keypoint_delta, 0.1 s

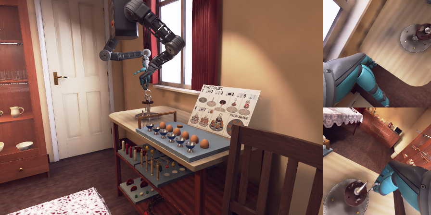R -131 208 1694, 0 100 0, -92 0 -39, 0, tips 15 39 124, 16 54 126, 6 45 62, -10 43 56. L -191 152 1957, -70 71 -9, -70 -70 -15, 96, tips 15 12 123, 21 -106 124, 4 -106 125, -13 -107 122. Base. Camera 436, 0 21 98, 100 1 0

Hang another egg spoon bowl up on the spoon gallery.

R500504500t502512496i502488495m500500500r500500500 L500500500t500500500i500500500m500500500r500500500 B500500500
